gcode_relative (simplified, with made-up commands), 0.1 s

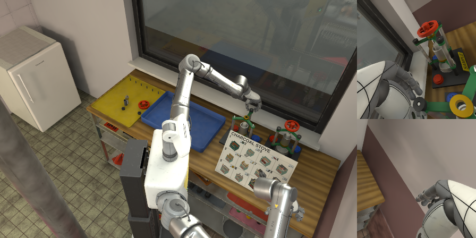R 533 -177 1254, 0 0 -100, 100 0 0, 104, tips 9 -10 133, 25 112 135, 6 113 135, -11 113 131. L 519 629 1037, -1 0 -100, -100 -1 1, 30, tips 15 -28 134, 26 -74 135, 6 -74 135, -11 -45 67. Base. Camera 160 -739 2407, -6 67 -74, 100 8 -1

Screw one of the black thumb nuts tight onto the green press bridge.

T2 G91 G1 X-0.7 Y-0.5 Z0.1 A-0.1 B0.0 C7.4 S31.3
